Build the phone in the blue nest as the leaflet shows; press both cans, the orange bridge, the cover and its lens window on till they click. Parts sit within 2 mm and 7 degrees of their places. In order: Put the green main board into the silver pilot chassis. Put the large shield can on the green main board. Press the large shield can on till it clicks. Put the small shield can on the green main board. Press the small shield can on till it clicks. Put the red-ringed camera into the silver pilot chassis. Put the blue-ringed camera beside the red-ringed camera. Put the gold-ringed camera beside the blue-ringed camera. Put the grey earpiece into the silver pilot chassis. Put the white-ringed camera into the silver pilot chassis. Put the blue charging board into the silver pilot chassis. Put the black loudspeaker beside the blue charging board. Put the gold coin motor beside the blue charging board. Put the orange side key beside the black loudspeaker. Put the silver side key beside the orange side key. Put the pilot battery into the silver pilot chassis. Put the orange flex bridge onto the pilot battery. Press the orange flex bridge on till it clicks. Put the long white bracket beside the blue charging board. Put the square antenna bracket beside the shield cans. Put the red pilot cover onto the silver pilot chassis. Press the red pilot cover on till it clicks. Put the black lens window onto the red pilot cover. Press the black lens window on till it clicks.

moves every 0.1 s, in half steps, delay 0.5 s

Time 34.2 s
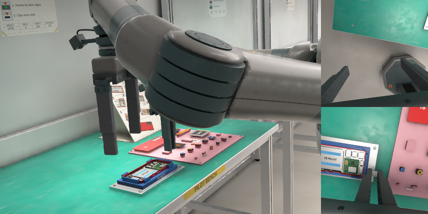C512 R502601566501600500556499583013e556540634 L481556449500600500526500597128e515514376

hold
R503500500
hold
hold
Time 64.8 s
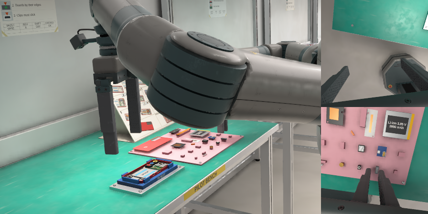C512 R554605622500600499557501582019e629541662 L482556450500600500526500597128e514515376

hold
R499498498
hold
R500498497
hold
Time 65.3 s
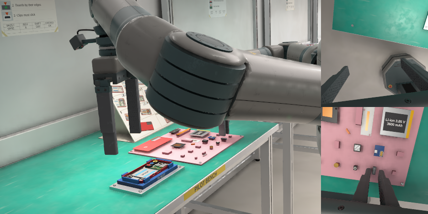C512 R555608622500600500557500582019e630541662 L482556450500600500526500597128e514515376

hold
R502512499
R500524500
R500526500
R499516498
R502506499
hold
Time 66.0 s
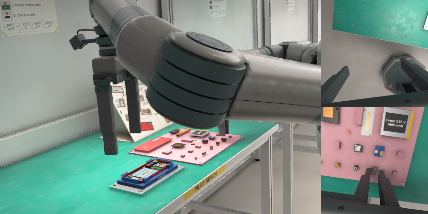C512 R555608622500600500557500582019e630541662 L482556450500600500526500597128e514515376

hold
R502500499
hold
hold
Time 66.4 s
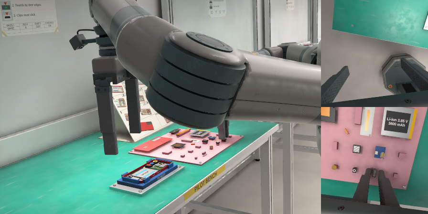C512 R554612622500600500557500582019e629542662 L482556450500600500526500597128e514515376

hold
hold
R502498499500502500489
hold
hold
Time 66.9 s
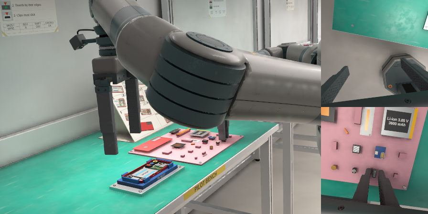C512 R554612622500600500557500582019e629542662 L482556450500600500526500597128e514515376

R502498499500500500497
hold
hold
R500488497
R499470496
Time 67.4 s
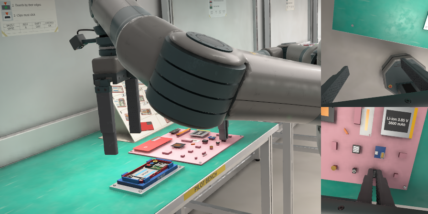C512 R554612622500600500557500582008e629542662 L482556450500600500526500597128e514515376

R488450482
R468436459
R445442434
R425462412e368490488
R415482399
R411492392
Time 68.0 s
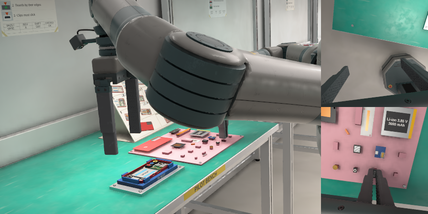C512 R554610622500600500557500582008e629542662 L482556450500600500526500597128e514515376

R410496390
R410498390
R409500388
R407498390
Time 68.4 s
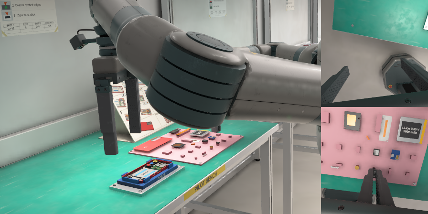C512 R545601611500600500557500582008e616541662 L482556450500600500526500597128e514515376

R407498390e368496426
R409498391
R411500392
R414502395500498503500
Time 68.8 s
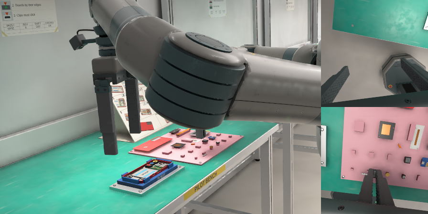C512 R529601593501600500557499582008e590541655 L481556450500600500526500597128e514515376

R428512412
R447524437
R470526462
hold
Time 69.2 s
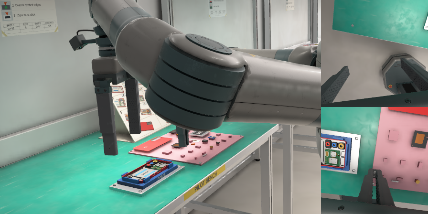C512 R513601574501600500557499582008e567540643 L481556450500600500526500597128e514515376

hold
hold
hold
hold
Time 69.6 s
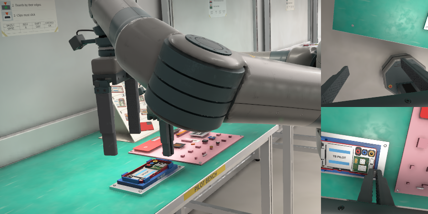C512 R501604560501600500557499582008e551541630 L481556449500600500526500597128e515515376

hold
R501500502
R502500503
hold
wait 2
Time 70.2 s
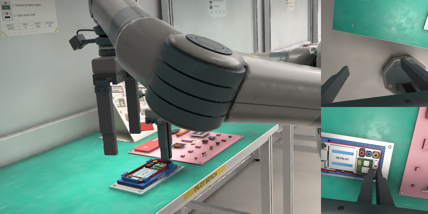C512 R500605559500600500557500582008e550543628 L481556449500600500526500597128e515515376

R503502500
R503508500
R503510500
R501510502
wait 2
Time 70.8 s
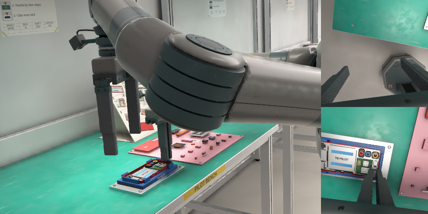C512 R500605559500600500557500582008e550543628 L481556449500600500526500597128e515515376

hold
hold
R503498500500500500505
hold
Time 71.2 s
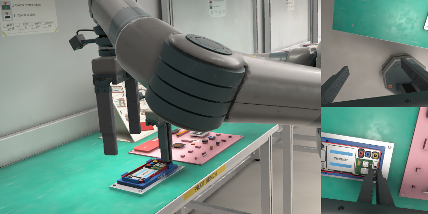C512 R500607559500600500557500582008e550544628 L481556449500600500526500597128e515515376

hold
hold
R503494500
R503486500
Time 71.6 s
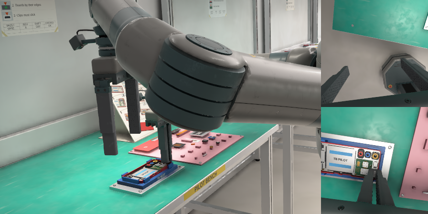C512 R500607559500600500557500582010e550544628 L481556449500600500526500597128e515515376

R509476508500492500500
R518468519500478500500
R532468534500464500500
R546474548500454500500
R556482561500452500509e559490555
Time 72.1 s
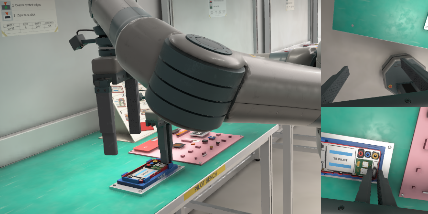C512 R500607559500600500557500582013e550544628 L481556449500600500526500597128e515515376

R561490567500450500500e567494559
R562496568500452500500e570494559
R563500570500452500500
R563498570500452500500
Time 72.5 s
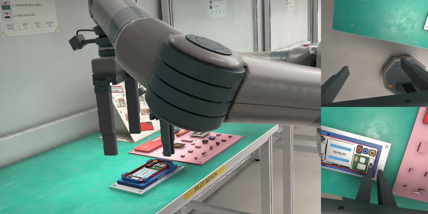C512 R503602563500600500545500589013e552542631 L481556449500600500526500597128e515515376

R563496570502452499500
R565498569500452497500
R563498567500452497500
R563498567500450500500
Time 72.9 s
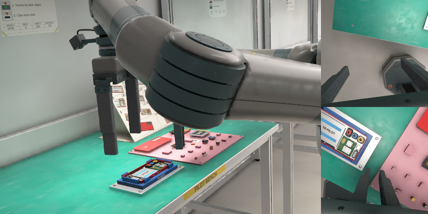C512 R513601574499600500518500598022e563540640 L482556449500600500526500597128e515514376

R563498567500450500500
R565500569500452500500
R565500569502452499500
R562502568502452499500
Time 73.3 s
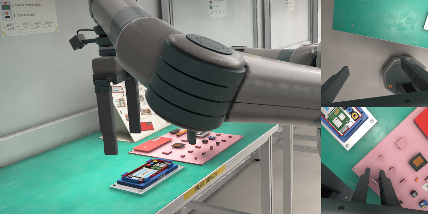C512 R523601585500600500489500599022e576541649 L482556450500600500526500597128e515515376

R561504567502450499500e590496523
R556512561500452500500
R547522550500452500500
R535530534500452500500
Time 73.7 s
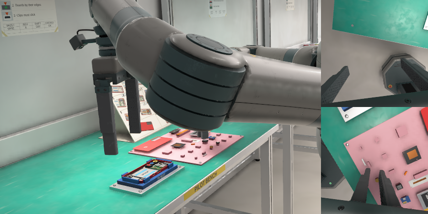C512 R534601597500600499462501592022e592541656 L482556450500600500526500597128e514515376

R519530518500450500500
R509524508501460502500
R504514502501474502500
hold
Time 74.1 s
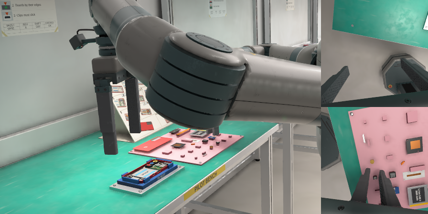C512 R544602608500600500437500578022e608541661 L482556450500600500526500597128e514515376

hold
hold
hold
hold
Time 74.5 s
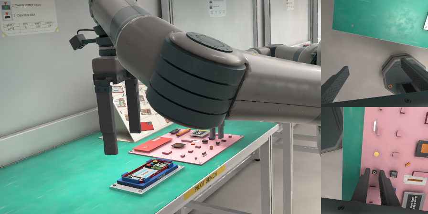C512 R547607611500600499419500559022e615543662 L481556450500600500526500597128e514515376

hold
R500498497
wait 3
R500510497
R500522497500498500500
R502526499
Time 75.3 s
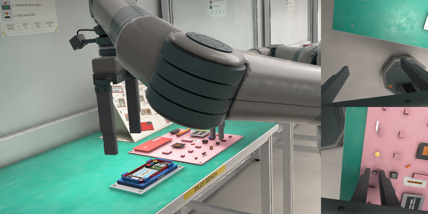C512 R547608611500600500417500556022e616543662 L482556450500600500526500597128e514515376

R502518499
R502508499
R502502499500500500500
hold
R502498499
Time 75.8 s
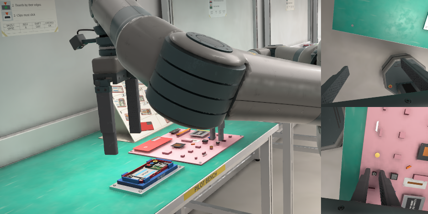C512 R547609611499600500417500556022e615543662 L482556450500600500526500597128e514515376

hold
hold
R502498499500500500488
hold
